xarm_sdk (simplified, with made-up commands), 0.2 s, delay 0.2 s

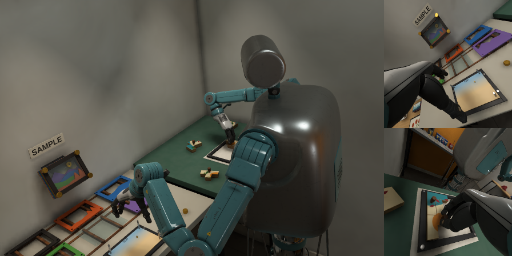R 390 -430 903, -11 -6 -99, -69 73 3, 7, tips 15 35 124, 24 58 125, 7 56 125. L 441 324 1008, 0 0 -100, -100 0 0, 96, tips 15 12 123, 21 -106 124, 4 -106 125. Base. Camera -232 1079 1787, 43 -79 -44, -90 -43 -11
right.set_servo_cartesian([389.7, -430.1, 903.4, 178.2, -7.1, -136.5])
right.set_gripper_position(64)
right.move_thumb(15.3, 35.0, 124.1)
right.move_index(24.3, 58.1, 125.5)
right.move_middle(6.7, 56.4, 125.4)
left.set_servo_cartesian([440.6, 324.1, 1007.8, 180.0, 0.0, -90.0])
left.set_gripper_position(850)
left.move_thumb(15.1, 12.0, 123.1)
left.move_index(21.2, -105.7, 124.2)
left.move_middle(4.1, -106.2, 125.3)
base.move(0.0, 0.0, 0.0)

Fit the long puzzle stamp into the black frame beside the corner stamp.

right.set_servo_cartesian([389.4, -431.2, 909.3, 178.2, -7.2, -136.5])
right.set_gripper_position(137)
right.move_thumb(15.2, 29.8, 124.2)
right.move_index(24.3, 63.0, 125.4)
right.move_middle(6.7, 62.2, 125.4)
left.set_servo_cartesian([440.7, 323.8, 1007.9, 180.0, 0.0, -90.0])
base.move(-0.2, -0.1, 0.0)
